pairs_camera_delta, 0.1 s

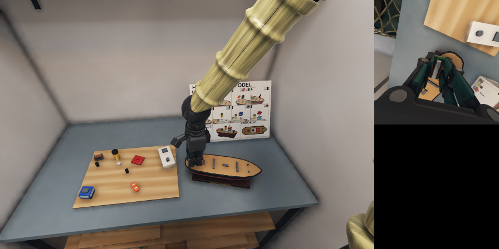R 27 132 647, 0 76 64, -21 -63 75, 21. Camera 660, 0 -76 -65

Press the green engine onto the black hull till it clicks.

position x=+51 y=-3 z=+12 rotation rx=+0.0 ry=+6.8 rz=+5.1 grip=-21
